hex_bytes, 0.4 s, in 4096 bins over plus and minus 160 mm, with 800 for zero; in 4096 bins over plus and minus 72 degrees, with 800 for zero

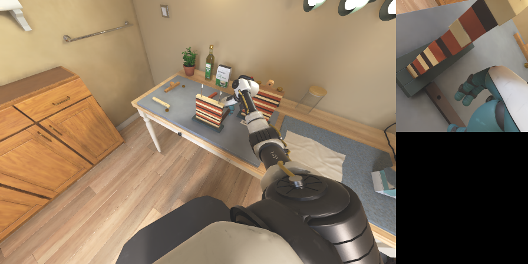R 188 578 627, 13 98 12, -96 10 28, 34, tips 14 22 124, 24 72 126, 7 71 125, -10 41 66, -21 39 60. Base. Head -29 49. Camera 666, 1 78 63, 100 -2 0

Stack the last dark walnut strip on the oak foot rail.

7FA80C8078038027FFA32800800800800800800800800800800800800800800800C1EACF731800800
